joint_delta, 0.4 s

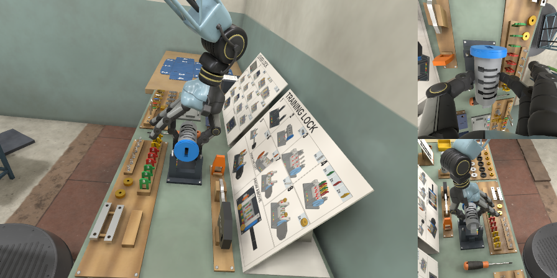R joints 25 51 38 90 -29 64 -148, 741 9 118, -22 4 -97, -96 18 22, 48, tips 0 -37 176, 30 95 177, 0 34 178, -30 106 172. Torso joints 518. Camera 637 -550 487, 24 80 -54, 97 -21 12

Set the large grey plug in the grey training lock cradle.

R500502499501499496500485t500516496i500500500m500477493r500502499
